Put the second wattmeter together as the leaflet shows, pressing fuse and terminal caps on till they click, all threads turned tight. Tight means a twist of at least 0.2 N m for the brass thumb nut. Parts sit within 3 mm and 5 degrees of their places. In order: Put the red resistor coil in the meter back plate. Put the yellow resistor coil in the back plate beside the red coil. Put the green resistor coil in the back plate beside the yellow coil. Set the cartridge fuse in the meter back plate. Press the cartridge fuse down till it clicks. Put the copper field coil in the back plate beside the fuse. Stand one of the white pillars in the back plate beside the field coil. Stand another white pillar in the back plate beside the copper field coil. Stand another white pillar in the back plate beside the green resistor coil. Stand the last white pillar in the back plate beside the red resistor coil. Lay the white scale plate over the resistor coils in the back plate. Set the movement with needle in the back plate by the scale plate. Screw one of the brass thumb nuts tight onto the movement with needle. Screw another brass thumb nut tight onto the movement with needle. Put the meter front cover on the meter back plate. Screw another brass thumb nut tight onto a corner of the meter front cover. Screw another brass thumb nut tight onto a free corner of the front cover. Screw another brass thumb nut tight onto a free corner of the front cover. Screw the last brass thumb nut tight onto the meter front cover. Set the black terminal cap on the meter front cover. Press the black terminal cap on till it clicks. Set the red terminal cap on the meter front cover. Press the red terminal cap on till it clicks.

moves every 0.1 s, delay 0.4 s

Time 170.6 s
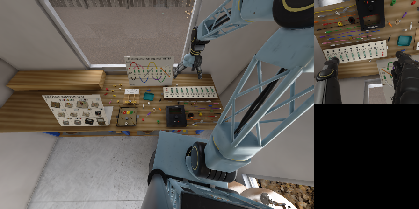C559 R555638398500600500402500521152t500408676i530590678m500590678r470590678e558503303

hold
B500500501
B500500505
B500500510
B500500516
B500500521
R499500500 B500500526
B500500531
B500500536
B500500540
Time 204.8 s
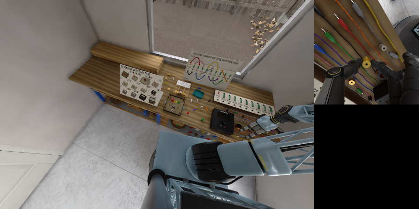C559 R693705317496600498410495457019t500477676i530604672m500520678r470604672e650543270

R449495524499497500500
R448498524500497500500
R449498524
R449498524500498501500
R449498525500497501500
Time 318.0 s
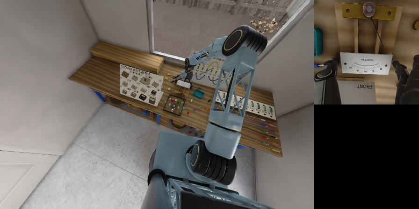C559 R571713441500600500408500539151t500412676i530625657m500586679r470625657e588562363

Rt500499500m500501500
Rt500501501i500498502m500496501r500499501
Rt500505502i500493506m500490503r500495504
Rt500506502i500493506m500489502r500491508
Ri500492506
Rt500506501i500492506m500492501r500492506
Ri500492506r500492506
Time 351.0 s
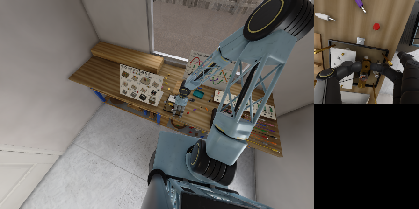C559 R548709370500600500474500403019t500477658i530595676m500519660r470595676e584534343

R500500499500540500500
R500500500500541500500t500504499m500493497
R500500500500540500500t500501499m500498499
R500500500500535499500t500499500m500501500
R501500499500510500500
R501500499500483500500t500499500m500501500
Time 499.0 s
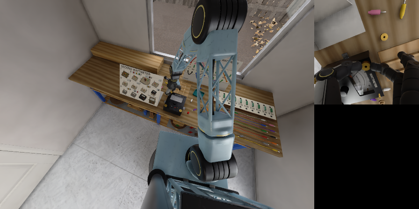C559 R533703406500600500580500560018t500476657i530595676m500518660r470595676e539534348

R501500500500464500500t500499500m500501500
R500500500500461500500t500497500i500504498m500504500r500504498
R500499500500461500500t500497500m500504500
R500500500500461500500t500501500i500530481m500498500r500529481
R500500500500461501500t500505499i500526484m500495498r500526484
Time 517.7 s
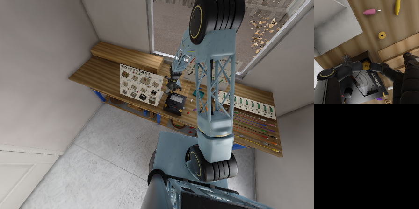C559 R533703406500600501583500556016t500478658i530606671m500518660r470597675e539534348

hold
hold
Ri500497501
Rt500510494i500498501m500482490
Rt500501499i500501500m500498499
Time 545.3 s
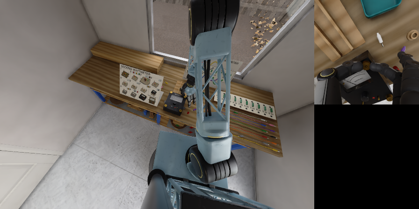C559 R565703392500600500546500411016t500479657i530595676m500518660r470595677e533533346

hold
Rt500509496m500484492
Rt500501500m500499500
Rt500499500m500500501
Rm500500499
R500500500500499500500t500499499m500500499
Rt500499499m500500499
R500500500500489500500t500495500i500502499m500504500r500502499
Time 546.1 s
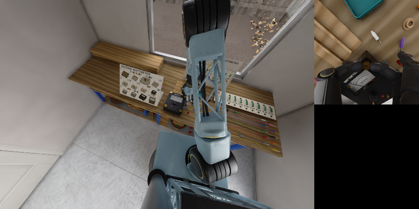C559 R565703392500600500533500406019t500477658i530595676m500520661r470594677e531534346

R500500500500471500500t500494500i500515492m500506499r500516491
R501500500500457500500t500496500i500522487r500520488
R501500500500453500500t500499501i500522486m500503500r500520487
R500500500500452500500i500514489m500500501r500515489
R500500501500452501500i500509493r500511492
R500499501499452501500i500505495m500499500r500507494
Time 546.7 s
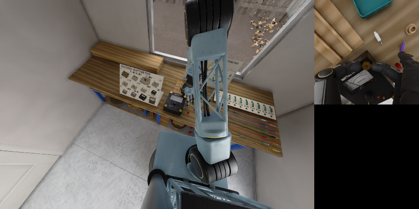C559 R565703392501600500564500423029t500472657i530607670m500525660r470607670e536532345

R501499500500453500500i500504497r500504497
R500500500500453500500t500504500i500502498m500496500
R500500500500453500500t500505500m500495500
R500500501500463501500m500495500
R500500500500482501500t500500499m500495500
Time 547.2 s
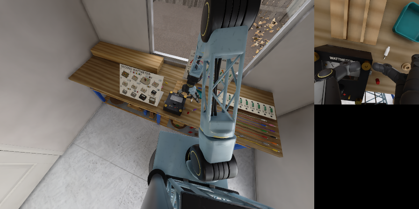C559 R565703392500600500600500491029t500472658i530623658m500525660r470623658e548530345

Rt500498500m500495500
Rt500502498m500495497
Rt500510495i500501499m500485491r500497503
Rt500517491i500497502m500475484r500493506
Rt500518490i500494505m500473482r500491508
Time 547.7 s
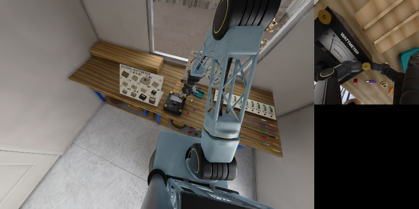C559 R565703392500600500587500549021t500476658i530621661m500520661r470624657e556530344

Rt500519490i500493505m500472482r500492506
Ri500495503r500492506
R500500500500506500500i500496503r500494505
R500500500500516499500i500494504r500498502
R500500500500524499500
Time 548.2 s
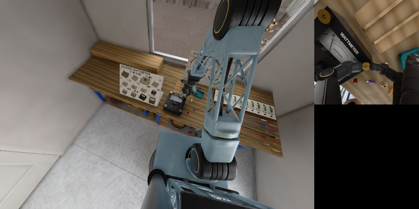C559 R565703392499600500588500548017t500477657i530614666m500518659r470618663e556530344

R500500499500526500500i500498501r500499500
R500500499500527500500i500499501
R500500499500527500500i500498501
R500501499500527499500
R500501499500527500500i500500499m500471481r500505497e489501501
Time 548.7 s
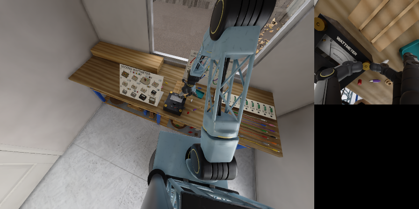C559 R565703392500600500597500525016t500478657i530606672m500518659r470608670e552530345

R500501500500523500500i500499500
R500501500500517500500i500497501
R500501500500512499500i500494503
R500500500500497500500
Ri500494503
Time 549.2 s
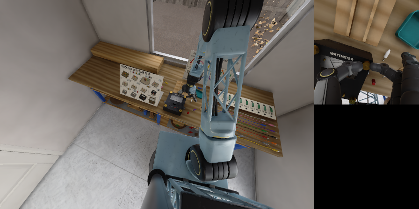C559 R565703392500600500598500479016t500478657i530604672m500518660r470604673e547530345

hold
hold
hold
Rt500512494m500480489
R500499500t500503499m500495498
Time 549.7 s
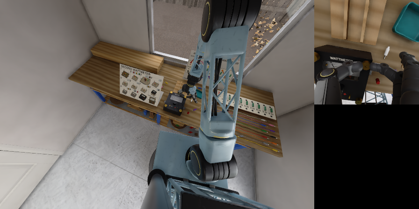C559 R565703392499600500597501474016t500479657i530596676m500518660r470607671e546530345

Rt500499500i500501500m500500501
R500499500m500501500
R500499500t500499499
R500497500t500499500m500501499
R500490500t500496500m500503499
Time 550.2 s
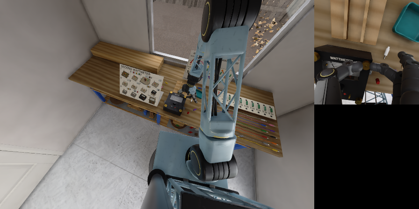C559 R565703392500600500597501474018t500477658i530596676m500519661r470607671e546530345

R500482500t500493500i500511493m500507499r500507495
R500473500t500495500i500519488m500506500
R500469500i500520487r500513490
R500478500i500516489r500510492
Ri500511492r500509493
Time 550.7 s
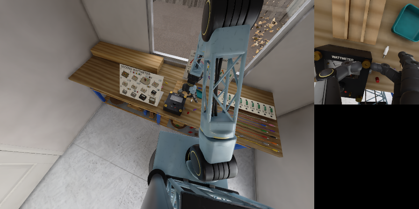C559 R565699392500600500597501474025t500474657i530598675m500522660r470608670e545528342

Rt500500501i500507494
Rr500505496
hold
Rt500493508m500508507r500502498
R500500500t500475518m500528518r500502498
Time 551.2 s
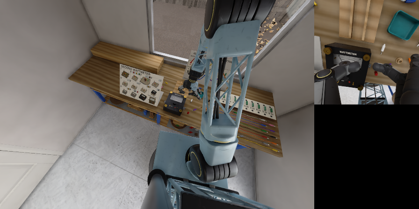C560 R565691392500600500596500474031t500471657i530622659m500526660r470621660e543523336

Rt500451520m500550519
Rt500447511m500554510
Rt500459501
Rt500478496m500518497
hold
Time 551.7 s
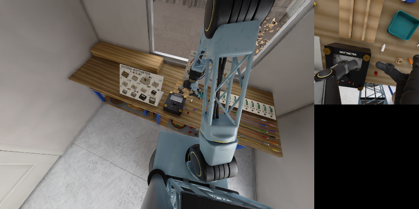C559 R565691392500600500596500474081t500449675i530624657m500553678r470622659e543523336

Rm500502499r500503497
R501499500t500500499m500499500r500502498
R507494498500501500500t500504500m500495500
R514490496500503500500t500507500m500492500
R519492494500504500500t500510500m500490500r500503497
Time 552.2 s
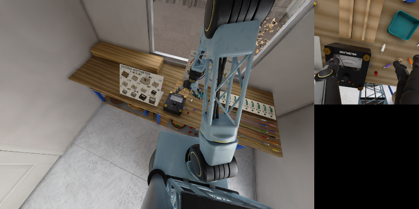C559 R565691392500600500596500474152t500409676i530624657m500590678r470622659e543523336

R521498494500503500500t500511500m500490500
R521503494500503500500t500509499m500490499
R521504494500504500500t500507499m500490499
R521503494499504499500t500506500m500490500
R521503494499503499500t500506500m500489500
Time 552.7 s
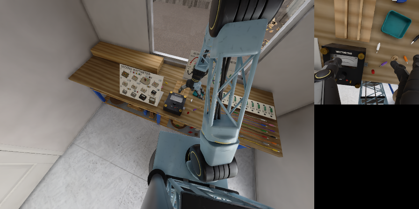C559 R572688390500600500595501470136t500419676i530624657m500578679r470621660e547521334

R520503494500503500500t500507500m500489500
R520504494500504500500t500508500m500488500
R521503495500504499500t500508500m500489500
R520503495500504499500t500508500m500488500
R521503494500503500500t500509500m500488500
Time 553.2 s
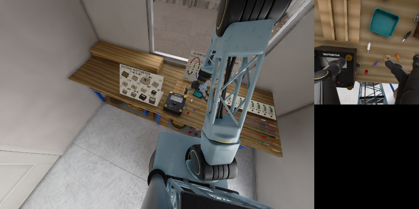C559 R583690387500600500593500464109t500429676i530624657m500562678r470621660e552522335

R521503494500503500500t500509500m500488500
R521503495500503500500t500510500m500489500
R520503495500504499500t500509500m500489500
R521503494500504499500t500509500m500488500
R520504494500504500500t500510500m500488500
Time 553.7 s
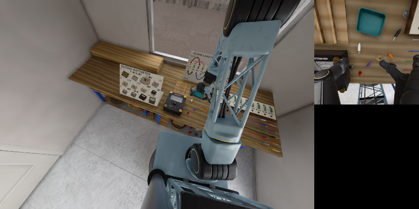C559 R593691384500600500591500458081t500440676i530624657m500544678r470621660e558523337

R520504494500503500500t500511500m500495500
R521503494500503500500t500512500m500495500
R521503494500504499500t500512500
R520503494500504499500t500512500
R520503494500503500500t500512499
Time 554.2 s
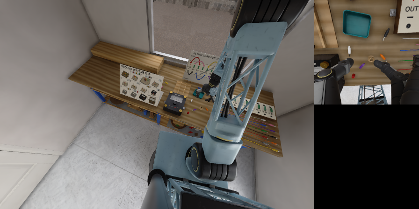C559 R604693381501600500588499452052t500453676i530624657m500528678r470621660e564524338

R521503494500503500500t500507498i500498502m500489497r500502498
R521503494500504500500t500502500i500501500m500499500r500504497
R520504495500504499500t500502500m500502500
R520503495499504499500t500502500
R521503494499503500500m500503501
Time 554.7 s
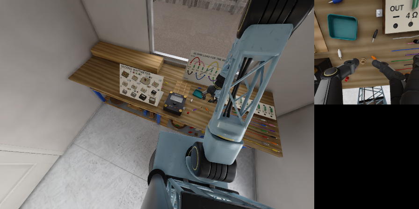C559 R614695378501600500585499447031t500469676i530624657m500524678r470621661e571526338

R521503494500503500500t500502500
R521504494500504499500
R520503494500504499500
R520503494500503500500
R521503494500503500500
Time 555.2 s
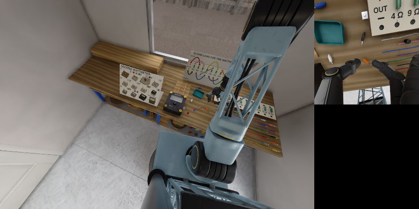C559 R625697375501600499581498441031t500471675i530623658m500526678r470624657e577528339

R521503494500504500500
R520503495500504499500
R520503494500503499500
R520504494500503500500
R520504494500504500500
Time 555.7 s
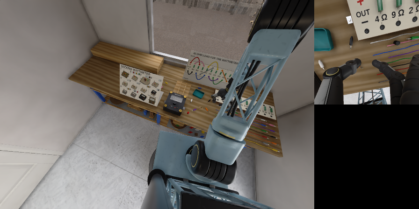C559 R636698371501600498577498436030t500472676i530623658m500526678r470625657e583531340

R521503494500504500500
R521503495500503499500
R521503494500503499500
R521503494500504500500
R521503494500504500500
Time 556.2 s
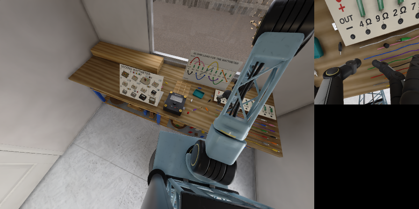C559 R646700368502600498573498431030t500472676i530623658m500526678r470625657e590534341

R520504494500504500500
R520505494500503499500
R521506495500503499500
R519510495499503500500
R514514496500503500500
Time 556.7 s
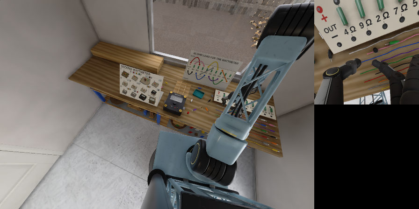C559 R657702365502600498568497427030t500472676i530623658m500526678r470625657e596537341

R507511498
hold
R500499500
hold
hold
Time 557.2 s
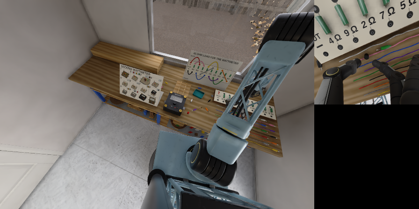C559 R665707363502600497564497423030t500472676i530623658m500526678r470625657e603543342

R500507500
R500515500
R500520500499500500500
R501517500
R500510500
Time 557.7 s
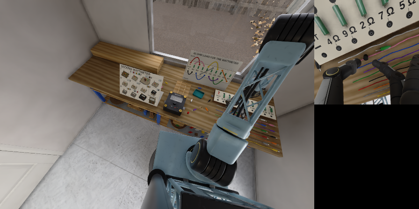C559 R665708363502600498564497423030t500472676i530623658m500526678r470625657e603543342

hold
hold
Rt500501500m500498500
Rt500504500m500494500
hold
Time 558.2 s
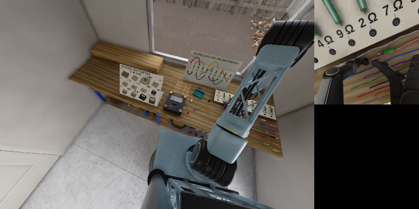C559 R665715363502600497564496423030t500472676i530623658m500526678r470625657e606548345

Rt500504501m500494500
Rt500504501m500494500
Rt500505500m500494500
Rt500506500m500494500
Rt500502499m500498499
Rt500504498i500499500m500492496r500498502
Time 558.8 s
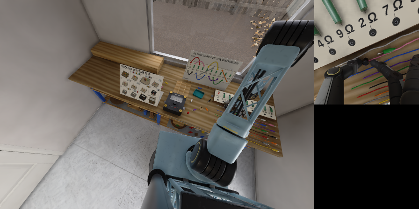C559 R665715363502600497564496423020t500476676i530623658m500520678r470625657e606548345

Rt500508497i500496503m500487494r500493506
Rt500510496i500492506m500484493
Ri500493505m500486494r500492506
Ri500495503r500492506
Ri500498501r500492506
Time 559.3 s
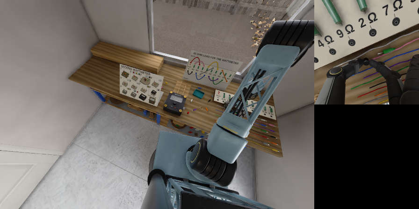C559 R665715363502600497564496423014t500479676i530621660m500516678r470624658e606548345

Ri500501499r500492505
R499498500i500503498r500492505
R497489500500499500500r500492505
R491479501500496500500r500492505
R477475501500490500500
